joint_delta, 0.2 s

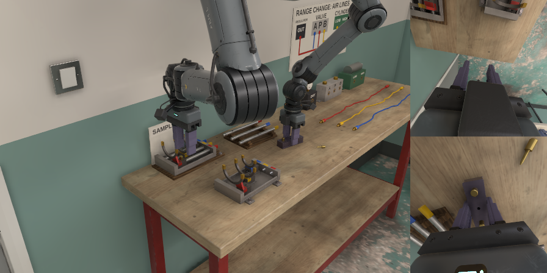R joints -6 46 -42 77 -33 -33 -4, 220 -375 21, 0 0 -100, -98 21 0, 36. L joints -36 13 -16 123 -3 -84 -66, 199 183 205, 0 0 -100, -100 0 0, 42. Torso joints 772. Base. Camera -528 760 692, 67 -60 -44, -68 -73 -3

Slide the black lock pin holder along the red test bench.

R499503502505497499503464 L502499499498500499500500 B500500500
